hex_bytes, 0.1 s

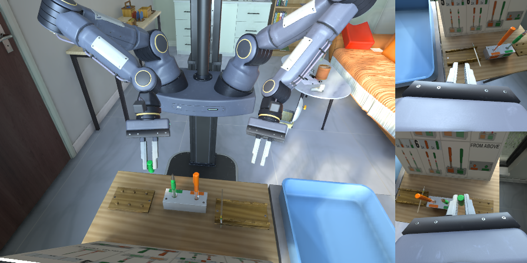R -126 456 429, 5 76 -65, -100 -1 -8, 15. L 180 494 482, -28 64 -71, -93 0 37, 15. Base. Camera 1401, 0 62 78, 100 0 0

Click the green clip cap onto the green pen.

82A7557E371586F8E0EA7800800800800800800DBF800800800
